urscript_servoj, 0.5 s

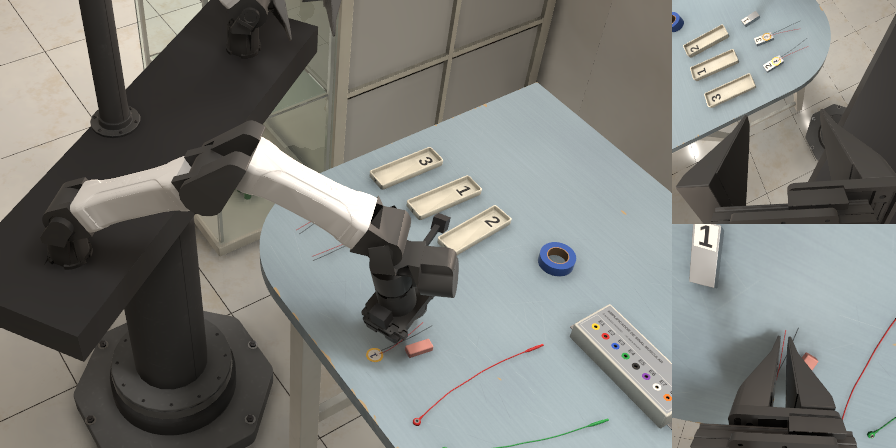R joints 10 60 54 56 80 116, 597 -137 40, 14 21 -97, 96 -27 8, 8. L joints -21 -45 142 68 48 109, 243 215 230, 41 -56 -72, -82 -57 -2, 75. Camera 797 -1062 1225, -24 64 -73, 92 40 4
servoj([0.1705, 1.0487, 0.9379, 0.9822, 1.3896, 2.0271]) # right
rq_move(228) # right
servoj([-0.3609, -0.7784, 2.4835, 1.1906, 0.8422, 1.9022]) # left
rq_move(0) # left

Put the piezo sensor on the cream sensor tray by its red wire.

servoj([0.1563, 1.1338, 0.8187, 1.0532, 1.3582, 2.0301]) # right
